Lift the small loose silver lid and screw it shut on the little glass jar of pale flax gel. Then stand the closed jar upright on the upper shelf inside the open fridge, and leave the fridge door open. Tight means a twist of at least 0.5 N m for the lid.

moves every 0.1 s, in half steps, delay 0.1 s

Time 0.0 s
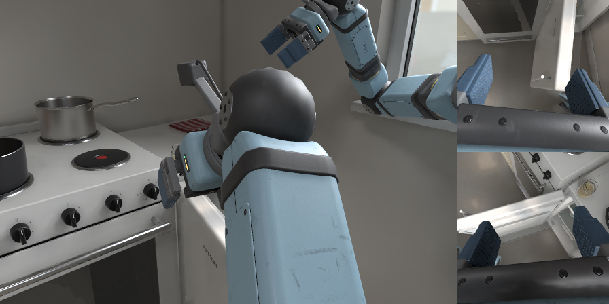C520 R525518452425565493476482595094e612553511 L492549352468566568591501542094e517578241

hold
R490498508502502496500
R471492523506504490500e505442512
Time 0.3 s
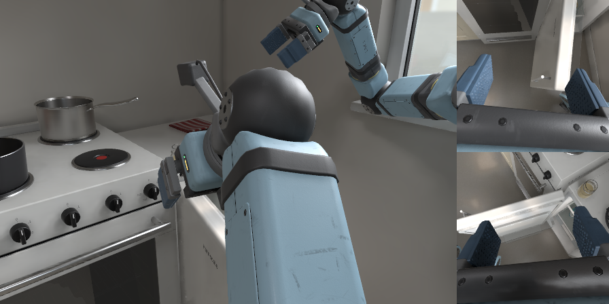C520 R524518453425566493476482595094e612553511 L492549352468566568591501542094e517578241

R458490536511504484500e470462505
R450488548515504481500e428498493
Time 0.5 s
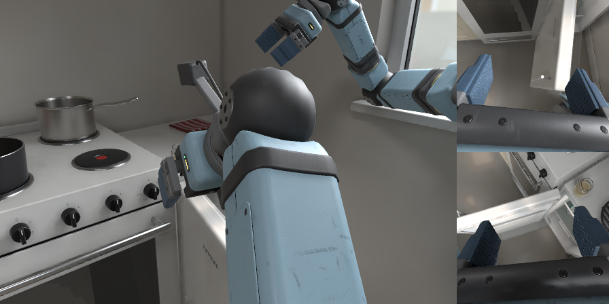C520 R521517456428569497477480595094e613547512 L492549352468566568591501542094e517578241

R442490553515506479500e409506484
R439494561517504477500e430490489
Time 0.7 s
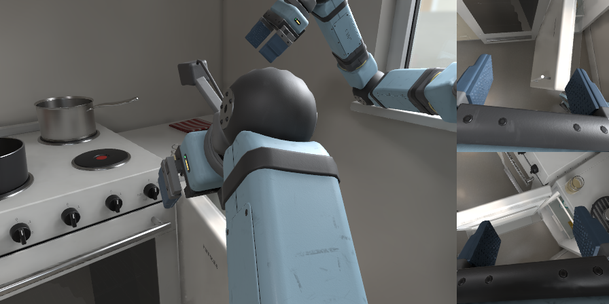C520 R515516461434575502476477594094e605547511 L492549352468566568591501542094e517578241

R439496571519502475500e452468494
R442502582521500475500e468462497
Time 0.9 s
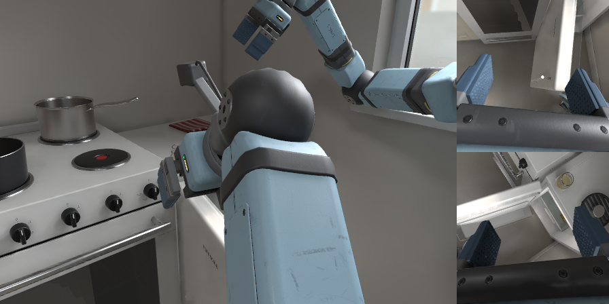C520 R508515469441580508475473593094e597546510 L492549352468566568591501542094e517578242

R448512588521496475500e482468499 L500500500
R456524592519490477500e490480500
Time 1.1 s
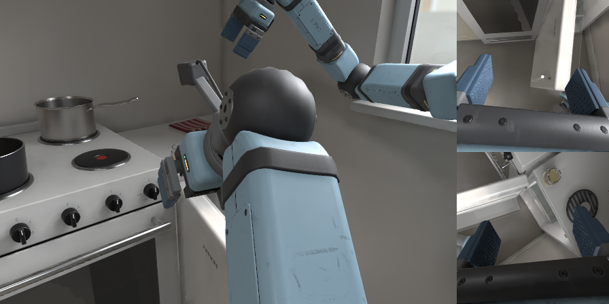C520 R502516478449585514471468590094e593541509 L492549352468566568591501542094e517578241

R466532597517488479500e502490502
R476540595517486481500e508498502
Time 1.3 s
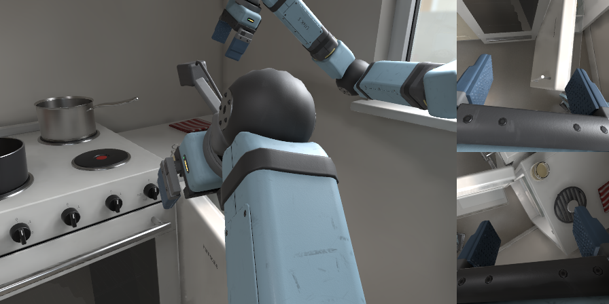C520 R497519488456588518465465587094e591539509 L492549352468566568591501542094e517578241

R486546593515482485500
R494552592513480487500
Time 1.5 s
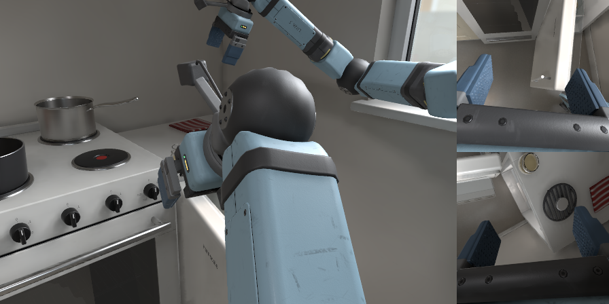C520 R495523498462590520457463582094e592538509 L492549352468566568591501542094e517578241

R500556592511478486500
R500558590511478486500
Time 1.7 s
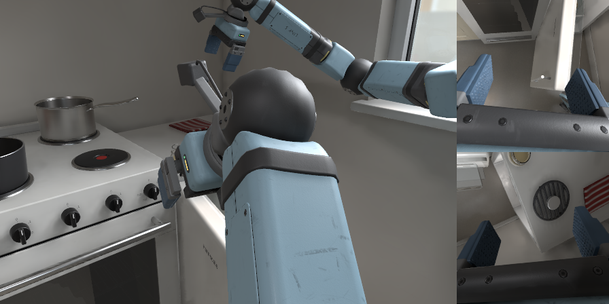C520 R494529508465591521449462577094e595539510 L492549352468566568591501542094e517578241

R500556588511478486500
R502556588511478486500
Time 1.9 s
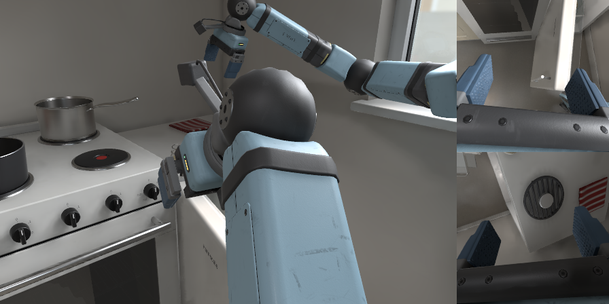C520 R494535518468592522440462571094e597539511 L492549352468566568591501542094e517578241

R502556588511478488500
R502556588509476488500
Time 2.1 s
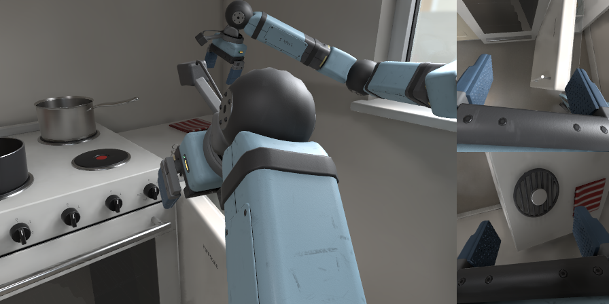C520 R494541528471593523432463564094e599539511 L492549352468566568591501542094e517578241

R500556588509476486500
R500552582511480488500
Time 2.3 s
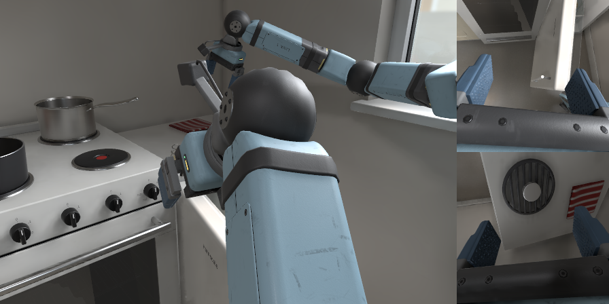C520 R495548538473594523425465556094e599540511 L492549352468566568591501542094e517578241

R501546574511482488500
R501536560506484490500
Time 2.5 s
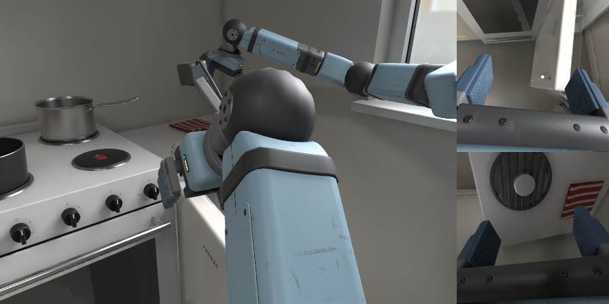C520 R495553547476594525419466549094e598540511 L492549352468566568591501542094e517578241

R500526544504488494500
R499516526504494498500
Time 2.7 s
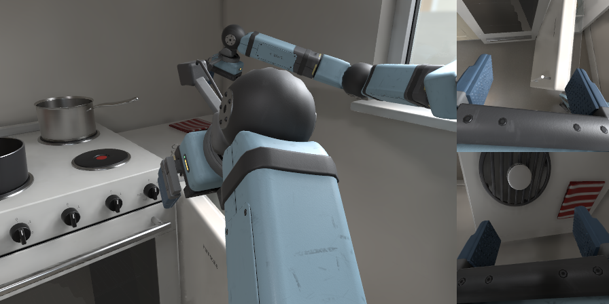C520 R495557553478594525416469543094e596541510 L492549352468566568591501542094e517578241

hold
hold
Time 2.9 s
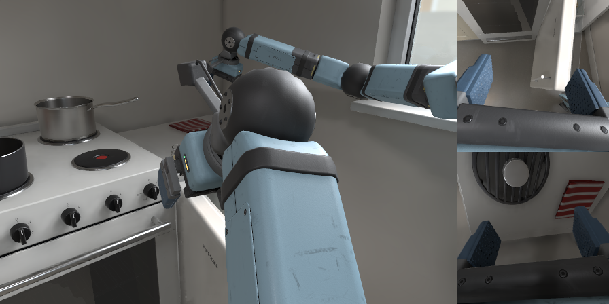C520 R495559555478594526415469542094e596541510 L492549352468566568591501542094e517578241

hold
R500500500
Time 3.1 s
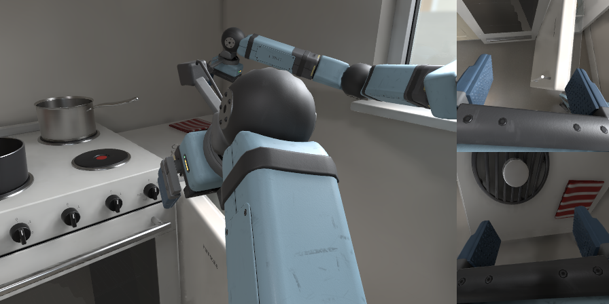C520 R495558555478594526415468542094e596541510 L492549352468566568591501542094e517578241

R500504500 L500504500
R500516500e498514500 L500516500e500516500
R500530500e498532500 L500530500e498532500
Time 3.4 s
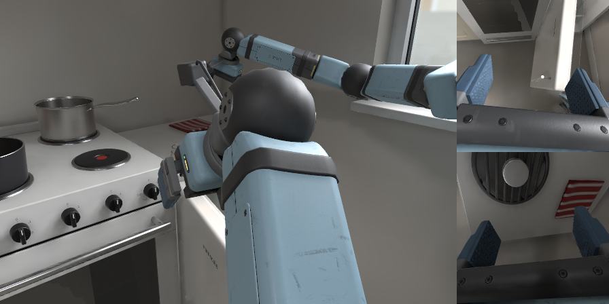C520 R495559555478594526415468542094e596542510 L492550352468566568591501542094e517578241

R500544500e498542500 L500544500e500542500
R498552500e502542500 L498552502e504546498
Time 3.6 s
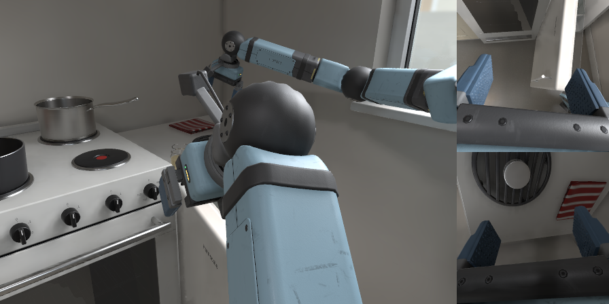C520 R495562555478594526415468542094e596545510 L492553352468566568591501542094e517582241

R500548500e500540500 L500548500e504544498
R500540500e500538500 L500540498e500540500
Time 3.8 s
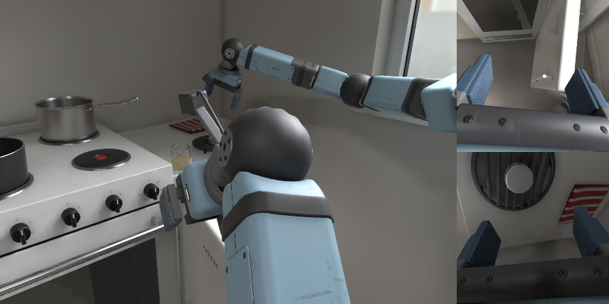C520 R495568555478594526415468542094e596550510 L492559353468566568591501542094e518587241

R500540500e500540500 L500540500e500540500
R500538500e500540500 L500540500e500538500
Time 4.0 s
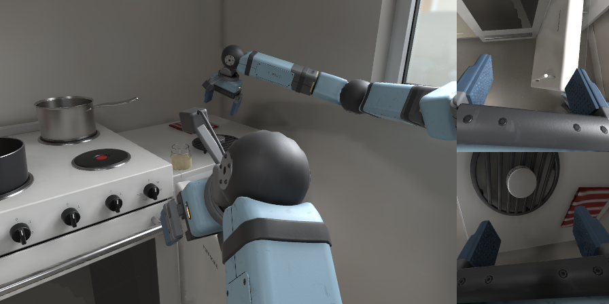C520 R495573555478594526415468542094e596554510 L492563352468566568591501542094e518592241

R500536500e498538500 L500536500e498536502
R500538500e498540500 L500536500e498538502
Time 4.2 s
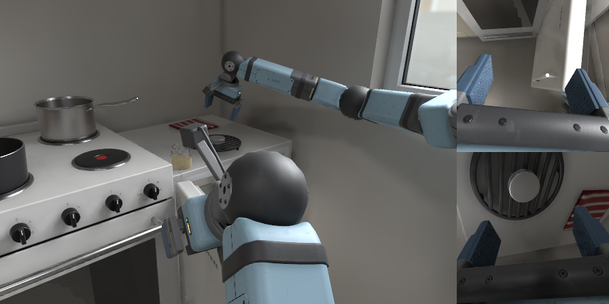C520 R495577555478594526415468542094e596558510 L492568352468566568591501542094e518596241

R500540500e500540500 L500540500e500540502
R500536500e498538500 L500536500e498538502
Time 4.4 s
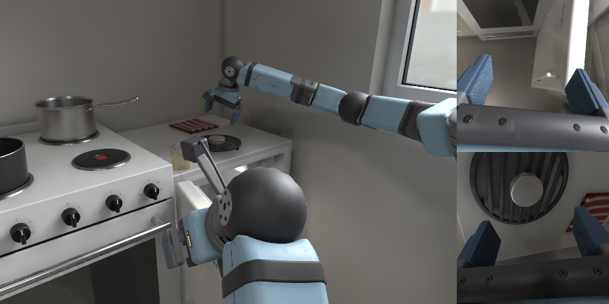C520 R495581555478594526415468542094e596563510 L492572352468566568591501542094e518600241

R502522500e496532500 L500522500e494528504
hold
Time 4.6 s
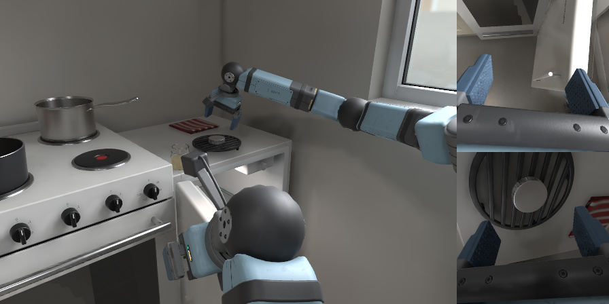C520 R495586555478594526415468542094e596567510 L492576352468566568591501542094e518605241

R500498500500500500500
hold
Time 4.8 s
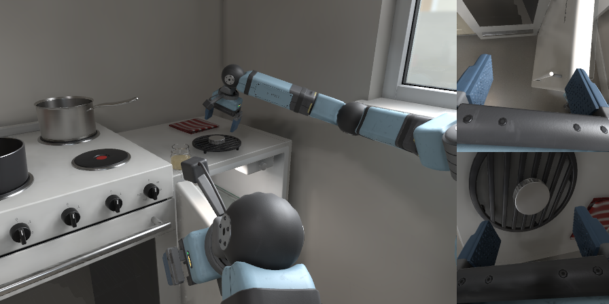C520 R495586555478594526415468542094e596569510 L492577352468567568591501542094e517606241

hold
hold
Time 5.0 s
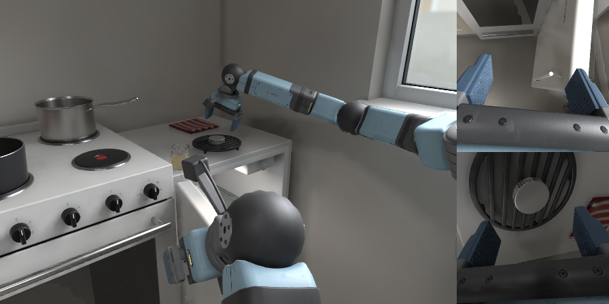C520 R495586555478594526415468542094e596569510 L492577352468566568591501542094e517606241

R496512502494500494486
R494520506487500487500
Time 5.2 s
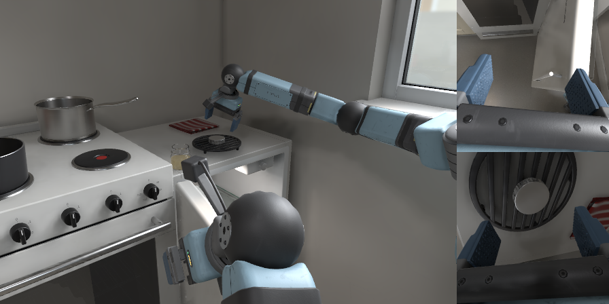C520 R495586555478594526415469542094e596569510 L492577352468566568591501542094e517606241

R489528512481500483500
R489532514477500481500
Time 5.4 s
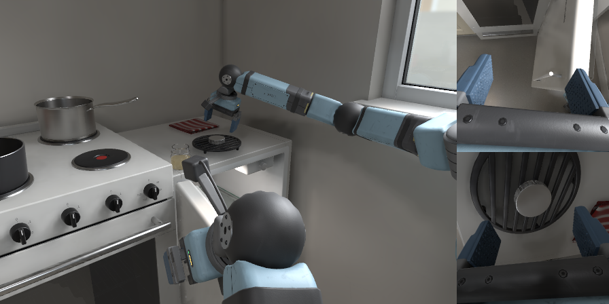C520 R494588556482596521413475543086e591570509 L492577352468566568591501542094e517606241

R490532510479500481500
R492530508481500483500
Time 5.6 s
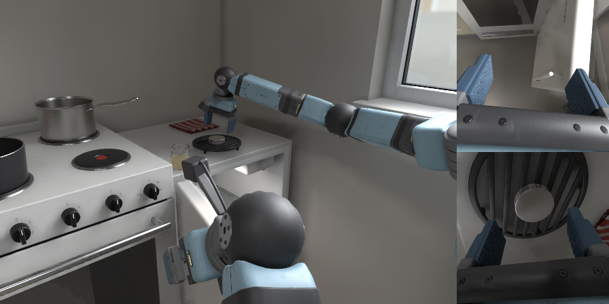C520 R493592557489599512412485545080e584570506 L492577352468566568591501542094e517606241

R494536506485500487500
R496540504490500492500
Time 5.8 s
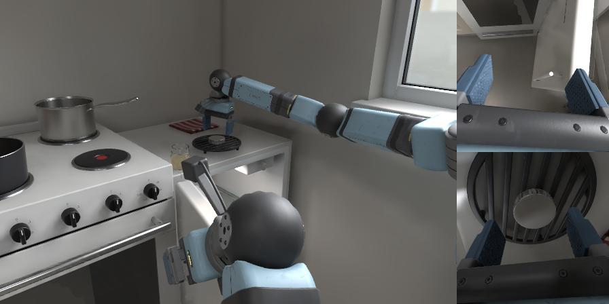C520 R492595558496600505411494546080e577569503 L492577352468566568591501542094e517606241

R498540504496500496500
R500532502
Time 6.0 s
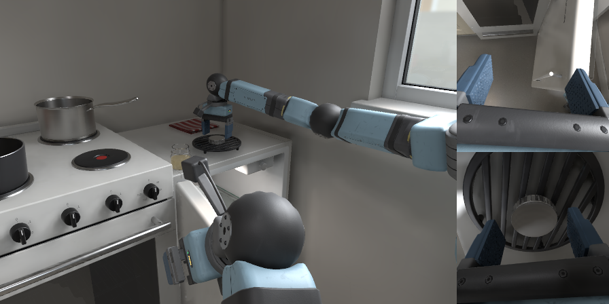C520 R491600559499600500411499546080e572569501 L492577352468566568591501542094e517606241

R500518500
hold
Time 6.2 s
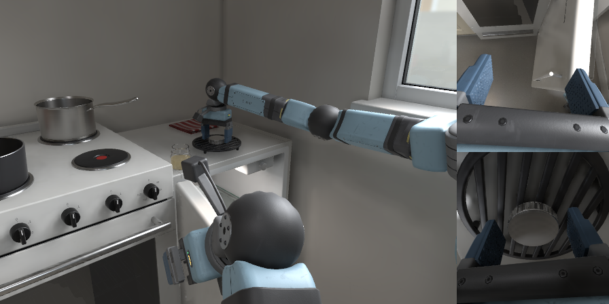C520 R491603559500600500411500546080e572570501 L492577352468566568591501542094e517606241

R500500500
R500500500500500500460
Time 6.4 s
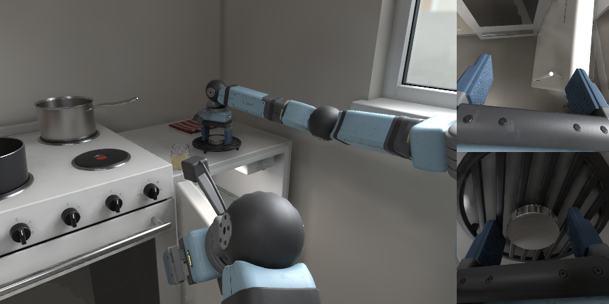C520 R491604559500600500411500546080e572571501 L492577352468566568591501542094e517606241

R500500500500500500460
R500500500500500500460
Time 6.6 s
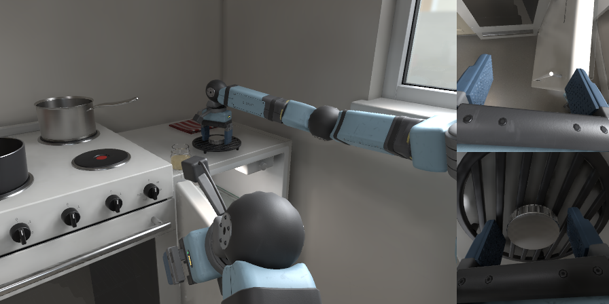C520 R491604559500600500411500546080e572571501 L492577352468566568591501542094e517606241

R500500500500500500460
R500500500500500500490
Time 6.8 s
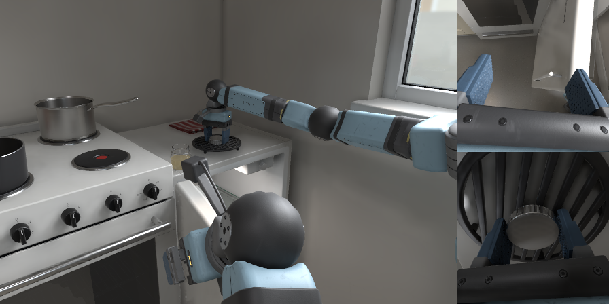C520 R491604559500600500411500546058e572571501 L492577352468566568591501542094e517606241

R500500500500500500490
R500500500500500500490
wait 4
R500468500502492498500
R498434498504482498500
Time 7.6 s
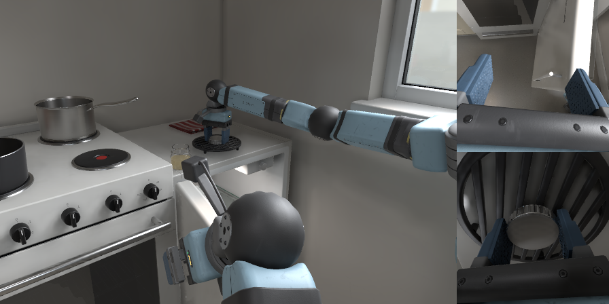C520 R491604559500600500411500546058e572571501 L492577352468566568591501542094e517606241

R491416480508474500500
R480420459510468498500
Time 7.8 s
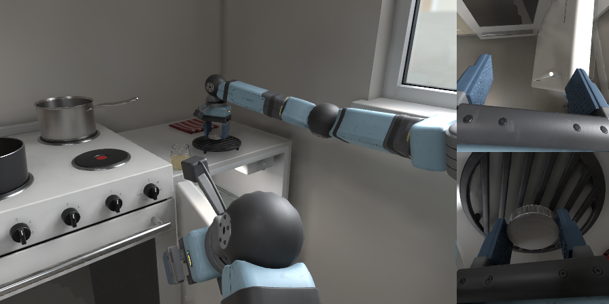C520 R491597559500600501408500540058e571568501 L492577352468566568591501542094e517606241

R465446436508466498500
R452474414506468498500
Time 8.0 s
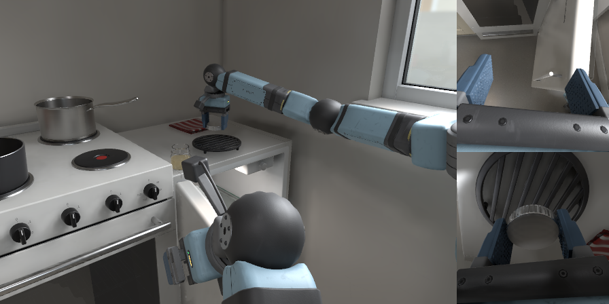C520 R489588554500600506404499528058e572565502 L492577352468566568591501542094e517606241

R448490406506472498500
R448496406506472498500
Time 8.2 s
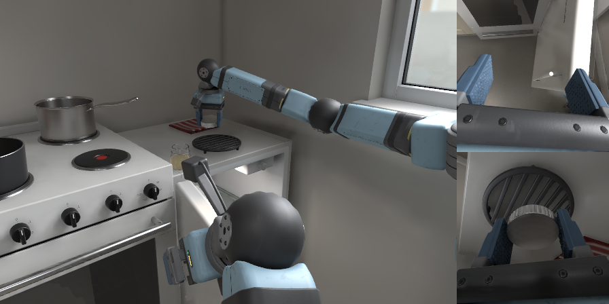C520 R484585545500600508401499516058e572566501 L492577352468566568591501542094e517606241

R448496406506472498500
R448496406506472500500
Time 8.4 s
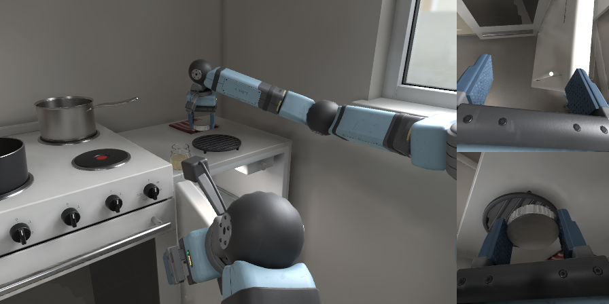C520 R478584535500599511400499505058e570567500 L492577352468566568591501542094e517606241

R452496412506474500500
R457496422506478498500e469508479
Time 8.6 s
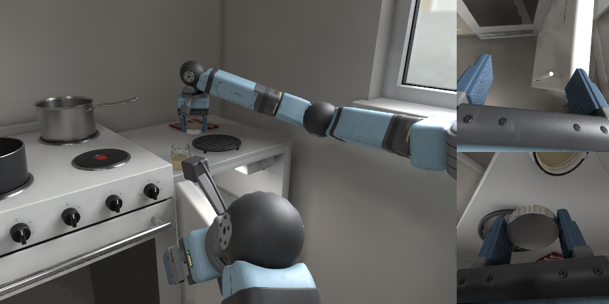C520 R472584524498599514400499495058e567567498 L492577352468566568591501542094e517606241

R467496440504484498500e473506481
R478498457502488500500e481506487
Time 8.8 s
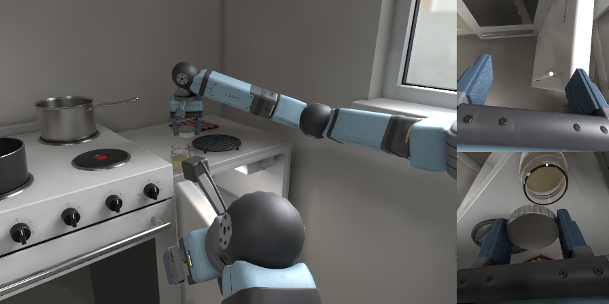C520 R468583515498599516401500486058e563568496 L492577352468566568591501542094e517606241

R489500479
hold
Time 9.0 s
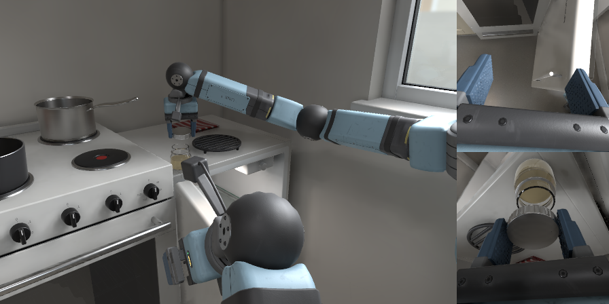C520 R465583510497599517402500481058e561569495 L492577352468566568591501542094e517606241

R500500500
hold
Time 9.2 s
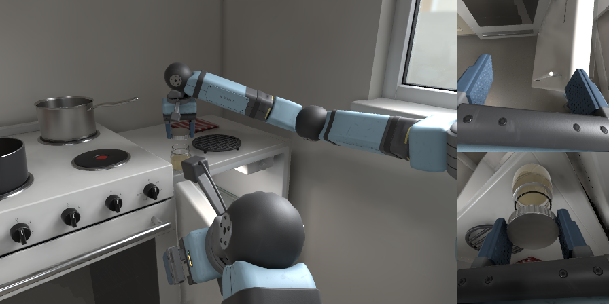C520 R465583509497599517402500481058e561569494 L492577352468566568591501542094e517606241

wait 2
R500526502
R498548502
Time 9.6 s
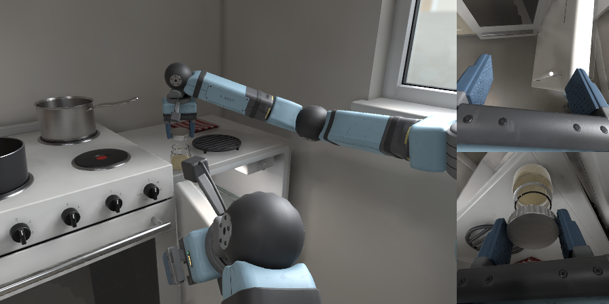C520 R465583509497599517402500481058e561569494 L492577352468566568591501542094e517606241

R498542502
R500522500
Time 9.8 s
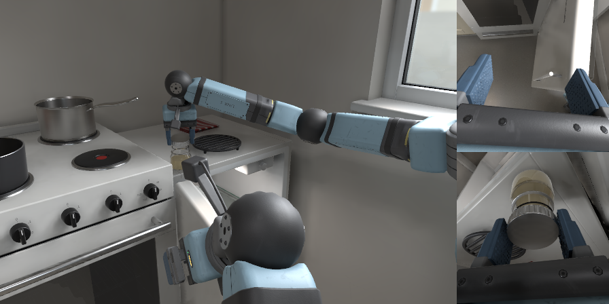C520 R464589510497599517402500481058e562571495 L492577352468566568591501542094e517606241

R500510502
R500504508498498500500
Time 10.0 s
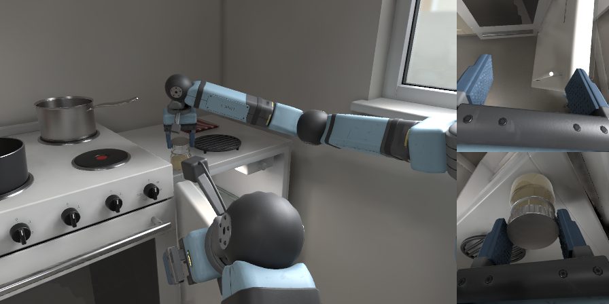C520 R464591510497599517402500481058e562572495 L492577352468566568591501542094e517606241

R498506506488498497500
R500510502478500495500
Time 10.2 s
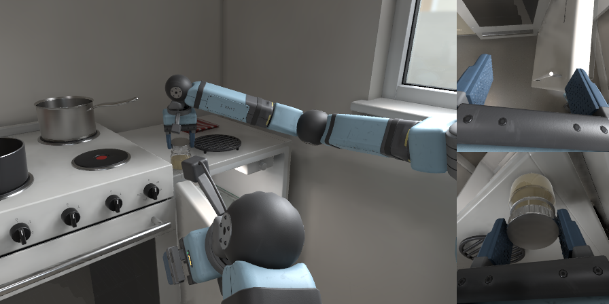C520 R464591511497599515402500480058e562572495 L492577352468566568591501542094e517606241

R500518500478502495500
R500522500484500497500
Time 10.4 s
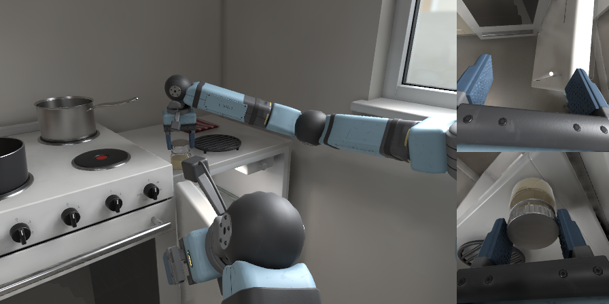C520 R464593511499600506402500480058e561572494 L492577352468566568591501542094e517606241

R500516498490500500500
hold
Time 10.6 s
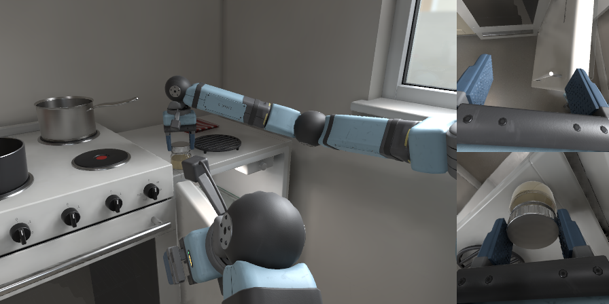C520 R464594511499600501402500480058e560573493 L492577352468566568591501542094e517606241

hold
R500514500500546498500
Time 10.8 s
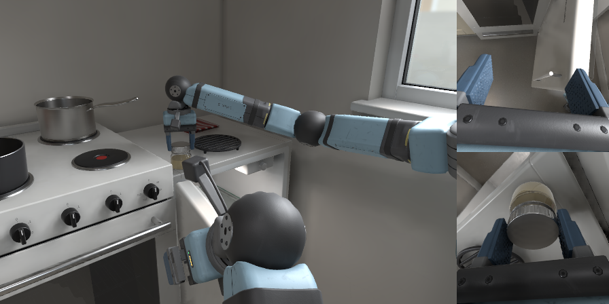C520 R464594511500600500402500480058e560573493 L492577352468566568591501542094e517606241

R500514500500590500500
R500514500498606500500
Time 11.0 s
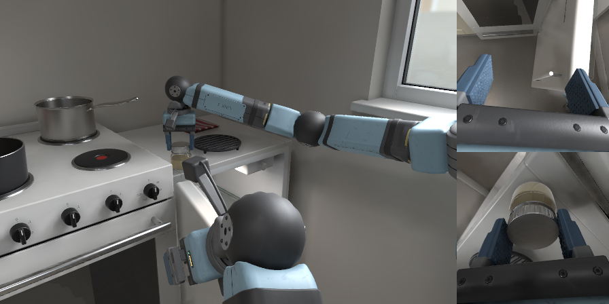C520 R464594510500600501400500504058e560573493 L492577352468566568591501542094e517606241

R500514500498608500500
R500514500500610500500
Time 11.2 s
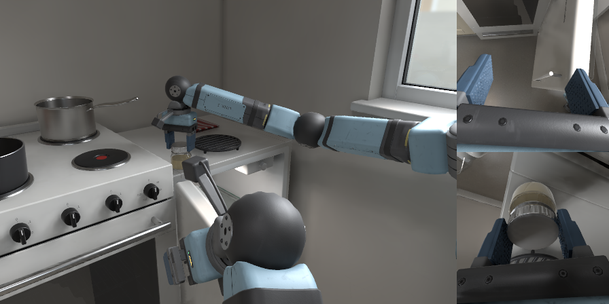C520 R464594511500600500409500542058e559574493 L492577352468566568591501542094e517606241

R500514500500610500500e496516496
R498512500500608500500e494520492
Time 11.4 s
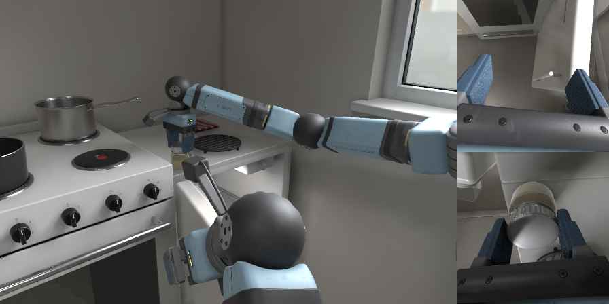C520 R464594511500600500434500575058e559574492 L492577352468566568591501542094e517606241

R498512500500608500500
R498512500500608500500
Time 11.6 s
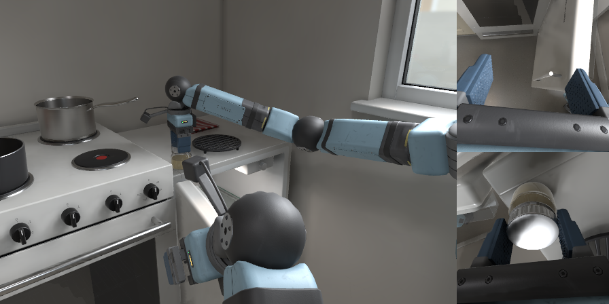C520 R464594511500600500469500595058e558576491 L492577352468566568591501542094e517606241

R498512500500608500500
R498512498500608500500
